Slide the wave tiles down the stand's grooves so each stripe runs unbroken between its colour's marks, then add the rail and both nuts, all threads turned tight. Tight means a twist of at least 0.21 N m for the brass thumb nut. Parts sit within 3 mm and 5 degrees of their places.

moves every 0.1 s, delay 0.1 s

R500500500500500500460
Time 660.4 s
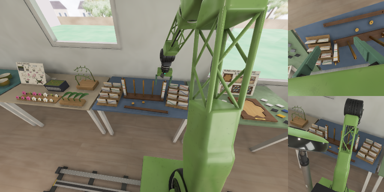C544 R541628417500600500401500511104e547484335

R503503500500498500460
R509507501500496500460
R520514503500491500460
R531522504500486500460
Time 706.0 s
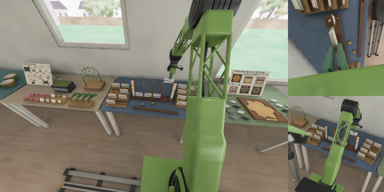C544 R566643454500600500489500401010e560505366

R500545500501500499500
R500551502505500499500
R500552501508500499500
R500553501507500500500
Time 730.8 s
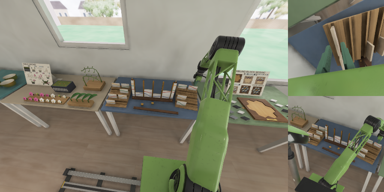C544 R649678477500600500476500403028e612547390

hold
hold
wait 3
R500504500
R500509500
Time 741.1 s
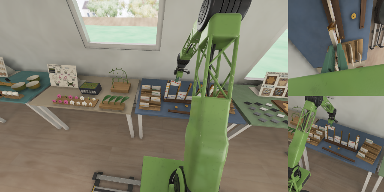C544 R583652453499600503489503401010e571507367

R501549500505500498504
R500549501505500498500
R500546501
R500536500
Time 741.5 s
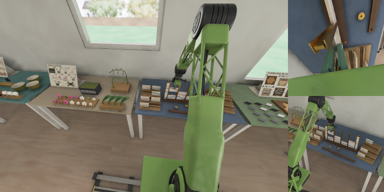C544 R583673453501600508489508401010e572517377

R500526500
R500516500
R500510500500500500518
hold
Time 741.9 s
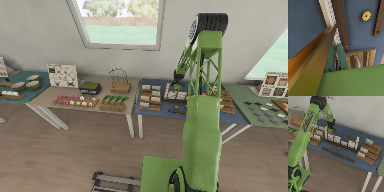C544 R583683453501600508489508401010e573524384

R500501500
hold
hold
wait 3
R500493500
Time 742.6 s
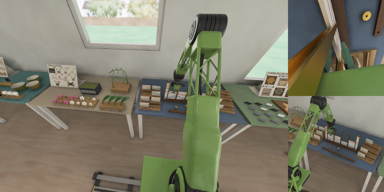C544 R583684453501600508489508401029e573524384

R500486498
R499477493
R498472486
R495470474
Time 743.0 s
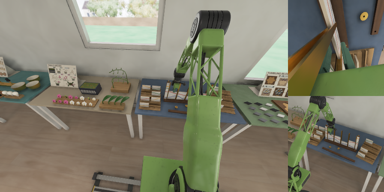C544 R583678451501600508489508401029e572520381

R491471466
R477476468498500501500
R462482477496500501500
R451490489495500500500
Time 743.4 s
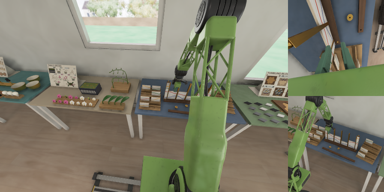C544 R578666439501600508489508401029e568508369

R448495499494500500500
R449500508495500501500
R453504513
R465503511
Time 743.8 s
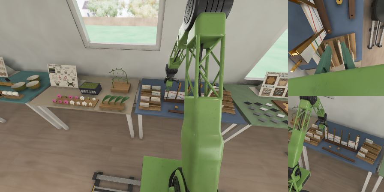C544 R556663437500600501489501401029e555507368

R479503508
R491502504
hold
hold
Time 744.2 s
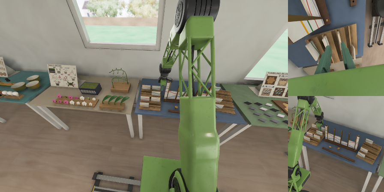C544 R546665441500600500489500401029e549509371

hold
hold
B500506500
B500514500
B500517500
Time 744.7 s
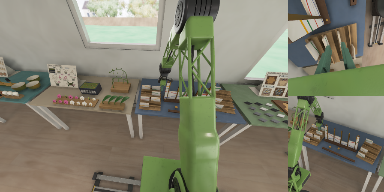C544 R546665441500600500489500401029e548509371

hold
hold
hold
hold
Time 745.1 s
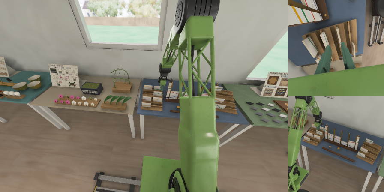C544 R546665441500600500489500401029e548509371

hold
hold
R494502500
R487504500
